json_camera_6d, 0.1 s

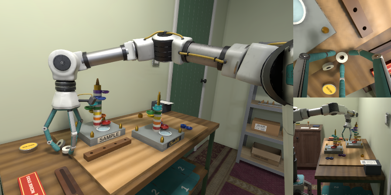R -278 176 520, -7 98 18, -25 16 -95, 45, tips 0 -29 199, 25 14 199, -25 15 199. Base. Camera 310, 7 -98 -18
{"arm": {"position": [-0.278, 0.176, 0.520], "rotation": [0.965, 0.115, -0.237, -0.254, 0.159, -0.954], "gripper": 0.045, "thumb": [0.000, -0.029, 0.199], "index": [0.025, 0.014, 0.199], "middle": [-0.025, 0.015, 0.199]}, "base": [0.000, 0.000, 0.000]}

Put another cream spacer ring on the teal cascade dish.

{"arm": {"position": [-0.278, 0.176, 0.520], "rotation": [0.965, 0.115, -0.237, -0.254, 0.160, -0.954], "gripper": 0.035, "thumb": [0.000, -0.022, 0.199], "index": [0.018, 0.010, 0.199], "middle": [-0.018, 0.011, 0.199]}, "base": [0.000, 0.000, 0.000]}
